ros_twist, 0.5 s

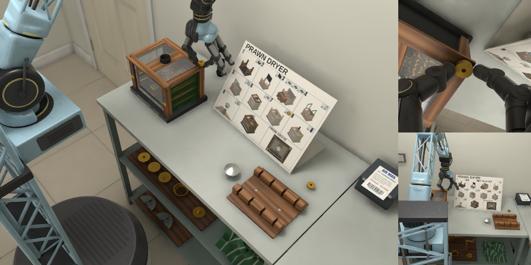R 681 -111 204, 0 0 -100, 40 -92 0, 24, tips 0 -25 175, 30 109 170, 0 23 178, -30 99 175. Camera -137 -921 1066, 47 48 -74, 71 -71 0

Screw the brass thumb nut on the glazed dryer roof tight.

twist: {linear: {x: 0.000, y: 0.001, z: 0.002}, angular: {x: 0.00, y: 0.00, z: 1.89}}
gripper: {position: 0.024}
thumb: {thumb_x: 0.000, thumb_y: 0.000, thumb_z: 0.000}
index: {index_x: 0.000, index_y: 0.000, index_z: 0.000}
middle: {middle_x: 0.000, middle_y: 0.000, middle_z: 0.000}
ring: {ring_x: 0.000, ring_y: 0.000, ring_z: 0.000}
